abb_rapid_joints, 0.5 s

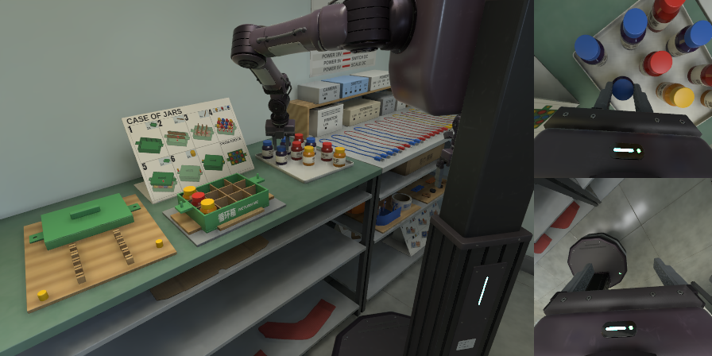R joints -32 -3 5 117 -2 -85 -4, 285 -245 804, 0 0 -100, 0 -100 0, 110. L joints 78 51 -109 79 -41 -7 -78, 590 311 876, 34 -9 -94, -26 -97 0, 37. Torso joints 830. Base. Camera -658 542 1349, 89 -12 -43, -15 -99 -4
T_ROB_R: MoveAbsJ [-32.1,-2.9,4.9,117.1,-1.6,-84.9,-4.1], vmax, fine, tool0;
T_ROB_R: g_MoveTo 110.0;
T_ROB_L: MoveAbsJ [78.1,51.2,-108.8,78.6,-40.8,-6.9,-78.2], vmax, fine, tool0;
T_ROB_L: g_MoveTo 36.6;
Set_torso [829.6];
Set_base [0.0,0.0,0.0];

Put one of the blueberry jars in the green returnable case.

T_ROB_R: MoveAbsJ [-32.2,-2.8,4.9,117.1,-1.6,-84.7,-4.1], vmax, fine, tool0;
T_ROB_L: MoveAbsJ [81.8,54.9,-109.7,83.9,-43.1,-7.3,-77.1], vmax, fine, tool0;
T_ROB_L: g_MoveTo 0.0;
Set_torso [830.4];
Set_base [0.0,0.1,0.0];
